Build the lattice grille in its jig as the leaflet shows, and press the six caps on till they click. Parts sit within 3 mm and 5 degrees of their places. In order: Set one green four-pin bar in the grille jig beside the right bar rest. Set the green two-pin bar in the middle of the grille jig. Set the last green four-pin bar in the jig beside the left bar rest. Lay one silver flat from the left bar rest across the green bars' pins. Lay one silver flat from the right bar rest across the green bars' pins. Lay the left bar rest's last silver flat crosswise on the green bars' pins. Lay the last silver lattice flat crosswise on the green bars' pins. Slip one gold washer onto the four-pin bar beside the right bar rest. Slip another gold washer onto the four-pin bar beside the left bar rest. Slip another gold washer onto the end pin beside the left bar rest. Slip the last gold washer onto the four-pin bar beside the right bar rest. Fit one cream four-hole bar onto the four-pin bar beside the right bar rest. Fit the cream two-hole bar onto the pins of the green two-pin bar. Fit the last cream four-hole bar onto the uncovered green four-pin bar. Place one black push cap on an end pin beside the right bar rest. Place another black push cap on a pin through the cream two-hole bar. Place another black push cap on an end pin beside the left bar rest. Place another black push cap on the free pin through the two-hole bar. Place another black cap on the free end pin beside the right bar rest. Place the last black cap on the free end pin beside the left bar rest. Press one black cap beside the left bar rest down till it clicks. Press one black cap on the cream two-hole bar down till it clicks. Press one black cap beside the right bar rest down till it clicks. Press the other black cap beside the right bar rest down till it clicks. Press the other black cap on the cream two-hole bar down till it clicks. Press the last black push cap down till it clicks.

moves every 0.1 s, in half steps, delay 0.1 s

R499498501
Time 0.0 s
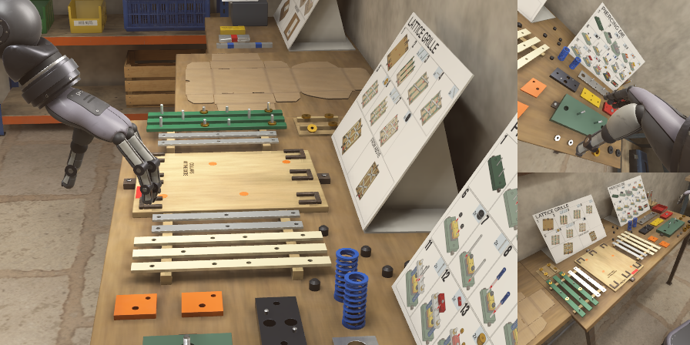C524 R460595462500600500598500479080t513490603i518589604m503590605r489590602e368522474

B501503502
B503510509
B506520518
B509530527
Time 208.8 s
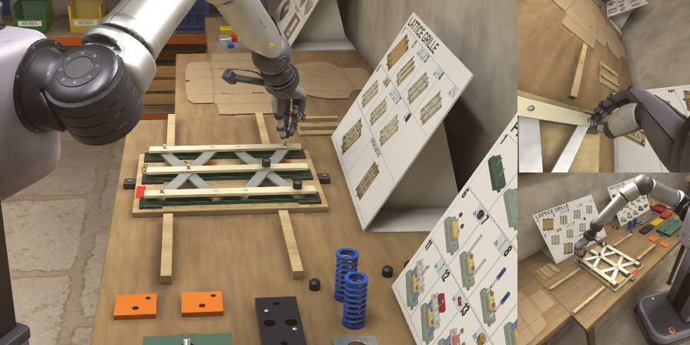C524 R515641625500600500544500590009t513527604i520549605m505548605r492535549e477550554

hold
hold
hold
Rt499505499m500497498
R497496497500498500500
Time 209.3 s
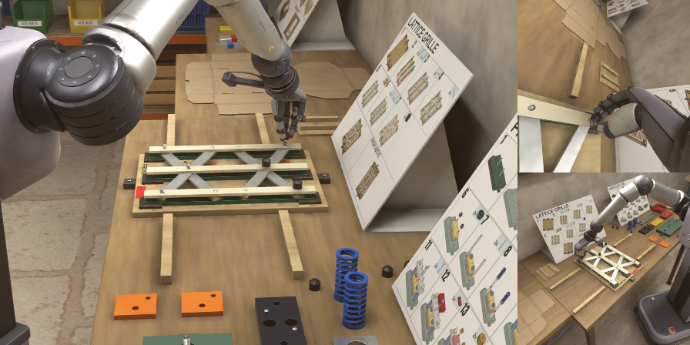C524 R515642625500600500544500590009t513527604i520549605m505548605r492535549e477550554

hold
hold
R499498499
hold
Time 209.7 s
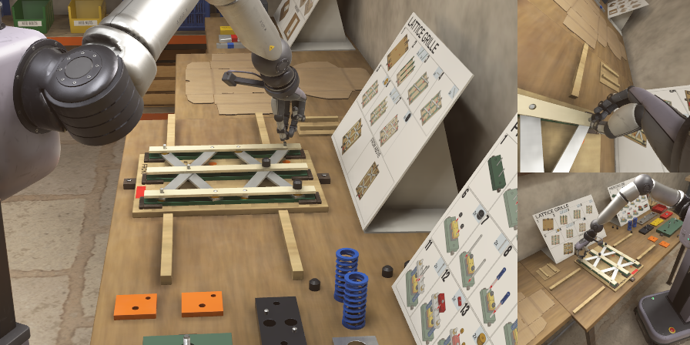C524 R515641625500600500543500590009t512526604i520548605m505548605r492535549e478549554

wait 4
R497504500
R497510500
R497514500
R497514500
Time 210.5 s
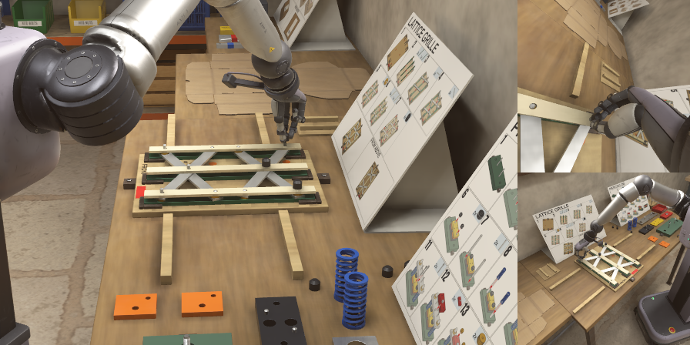C524 R515643625500600500543500590009t512526604i520548605m505548605r492535549e478550554

hold
Rt501506498
hold
hold
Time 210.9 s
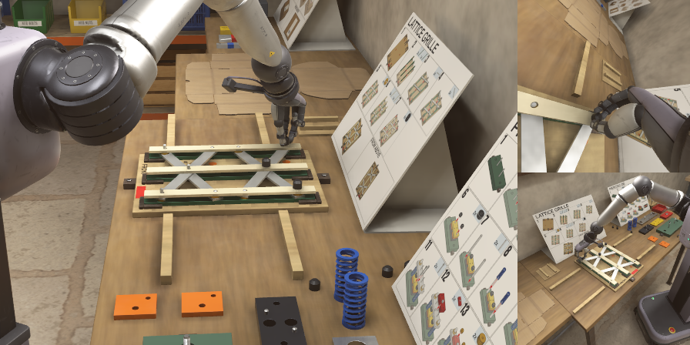C524 R515644625500600500543500590009t512527604i520548605m505548605r492535549e479551554

R499500499t500503500i500499500m500498500
Rt500500501i500499500m500499500
Rt500498500i500501500m500501500
Rt500497500i500503500m500503500
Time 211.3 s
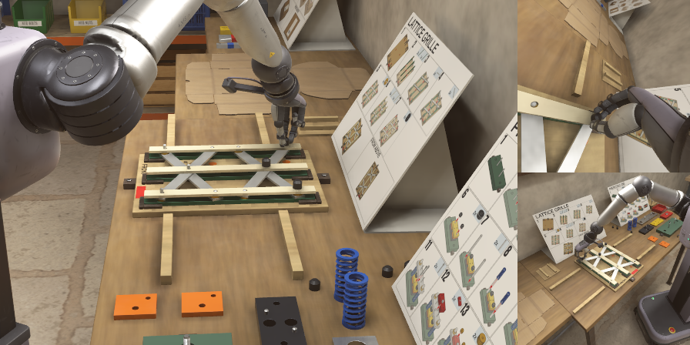C524 R515644625500600500543500590010t512526605i520549605m505549605r492535549e479551554

Rt500496500i500505500m500504500
Rt500495500i500508500m500507500r500499502
Rt500497500m500506500r500499504
Rt501499500m500505500r500499504
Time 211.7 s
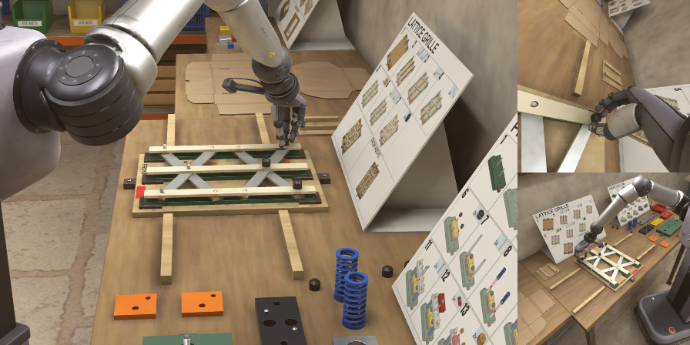C524 R515644625500600500543500590021t512521605i520555605m505554605r492535550e479552554

Rr500500504
hold
Rr500500502
hold
hold
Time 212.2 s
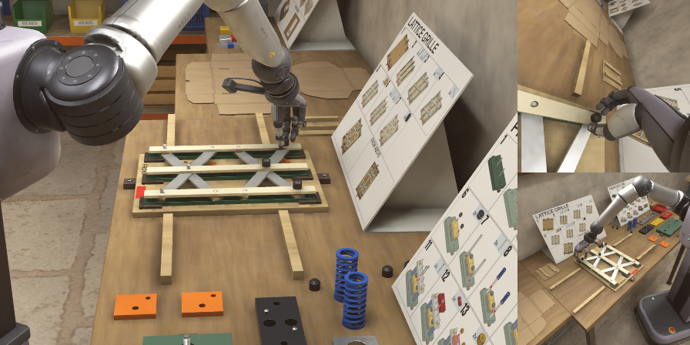C524 R515644625500600500543500590024t513521605i520558605m505558605r492534555e479552554

R497484500
R497470497
R502452485
R512444465500502500500t500499500i500501500m500501500
R528452432
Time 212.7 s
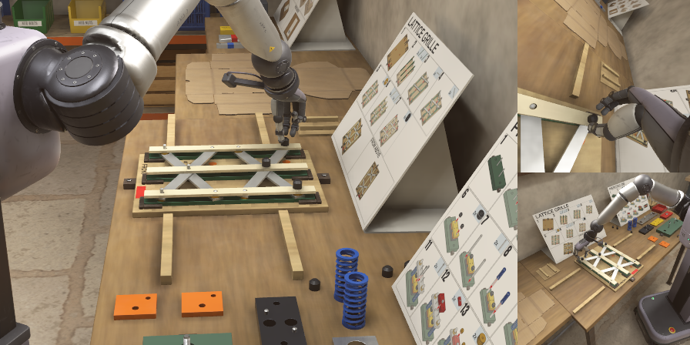C524 R515641624500600500543500590024t513521605i520558605m505558605r492534555e478549553

R541466402
R548482379
R550492372
R550496370
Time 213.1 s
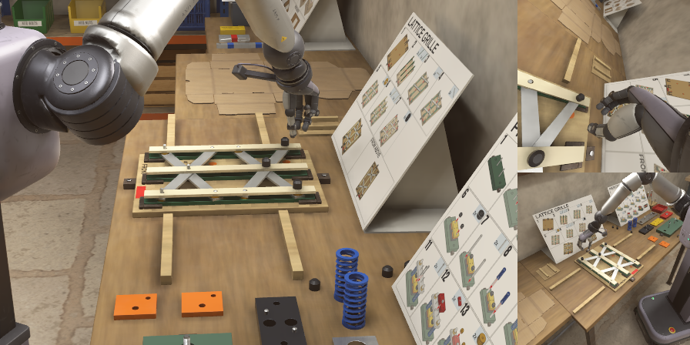C524 R521634611500600500544500590026t512520605i520559605m505559605r492534555e485540542

R550498370
R548498368
R548500368
R550500370
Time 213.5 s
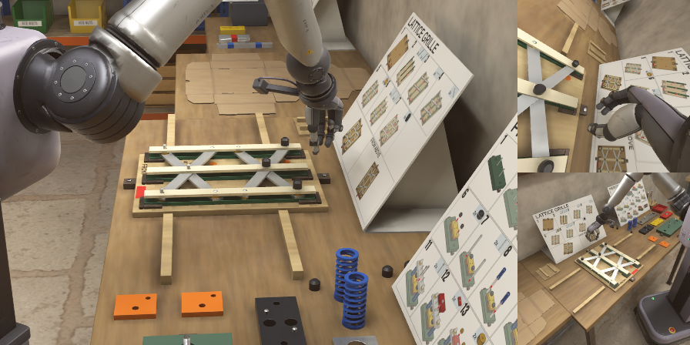C524 R530634589500600501544499590026t512520605i520559605m505559605r492534555e497536523

R550500370
R550500370
R548500374
R542500390
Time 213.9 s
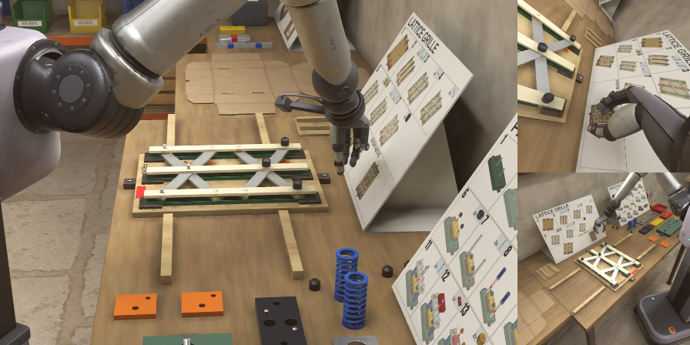C524 R538634567500600501544499590026t512520605i520559605m505559605r492534555e503536502

R535500407
R530500422e494500457
R529500421499500501500e487488485
R538498407e483480502
